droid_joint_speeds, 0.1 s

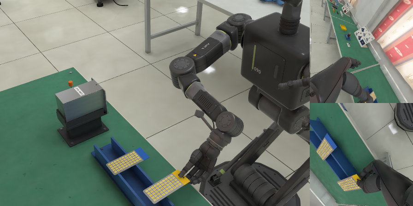R joints 81 -7 -92 81 -150 85 69, 557 152 86, 95 26 -15, -8 -26 -96, 0, tips 16 41 123, 21 52 126, 4 49 124, -12 46 121, -28 49 109. L joints 30 107 30 144 -96 91 -17, 354 328 412, 87 -31 -39, -21 -94 28, 96, tips 15 12 123, 21 -106 124, 4 -106 125, -13 -107 122, -28 -104 102. Torso joints 234. Base. Camera 1014 759 963, -40 -68 -61, -86 51 0

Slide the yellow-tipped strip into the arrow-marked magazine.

[0.05, 0.63, 0.05, 0.96, 0.03, 0.30, 0.13, 1.00, 0.000, 0.000, 0.000, 0.000, 0.000, 0.000, 0.000, 0.000, 0.000, 0.000, 0.000, 0.000, 0.000, 0.000, 0.000, 0.00, 0.00, 0.00, 0.00, 0.00, 0.00, 0.00, 0.00, 0.000, 0.000, 0.000, 0.000, 0.000, 0.000, 0.000, 0.000, 0.000, 0.000, 0.000, 0.000, 0.000, 0.000, 0.000, 0.000, 0.000, 0.000, 0.00]
